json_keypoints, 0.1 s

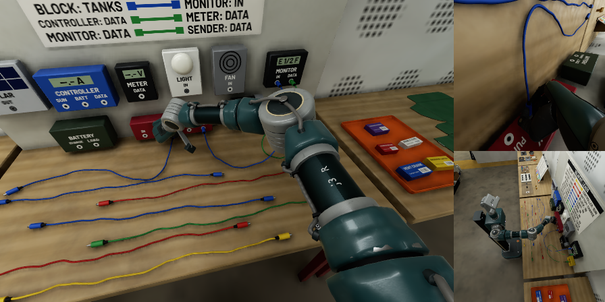R 747 63 30, 74 -26 -62, -1 91 -41, 0, tips 27 36 105, 19 57 107, 6 46 62, -10 43 56, -22 42 51. Base. Head -12 45. Camera 130 -18 522, 69 -15 -71, -21 -98 0
{"arm": {"points": [658.2, 94.2, 104.4, 747.3, 53.4, 34.3, 747.0, 71.8, 26.2], "thumb": [26.9, 36.4, 104.8], "index": [18.6, 57.4, 106.8], "middle": [6.2, 45.7, 62.0], "ring": [-10.2, 43.4, 55.7], "little": [-22.0, 41.6, 50.5]}, "base": [0.0, 0.0, 0.000], "head": [-0.210, 0.784]}

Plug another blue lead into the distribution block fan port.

{"arm": {"points": [667.9, 90.0, 107.3, 757.3, 48.5, 38.0, 757.2, 66.9, 29.9], "thumb": [22.5, 58.3, 90.5], "index": [23.6, 35.5, 91.6], "middle": [6.3, 45.8, 61.2], "ring": [-10.4, 43.5, 55.5], "little": [-21.6, 41.5, 50.5]}, "base": [0.1, 0.1, 0.000]}
